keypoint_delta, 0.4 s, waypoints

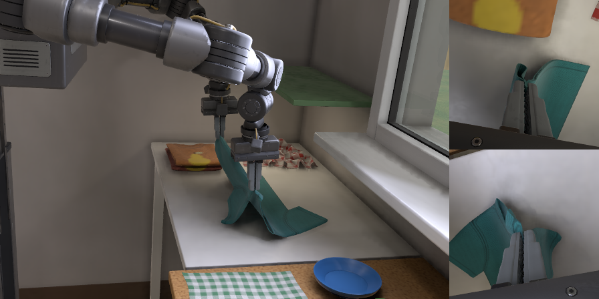R 113 496 1195, 8 100 2, -97 8 -21, 3. L 24 496 1589, 8 100 1, 97 -8 21, 3. Base. Camera 1386, 3 32 95, 100 -8 0

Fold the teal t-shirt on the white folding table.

R476453493500500499509500501 L477453493499500499508499501
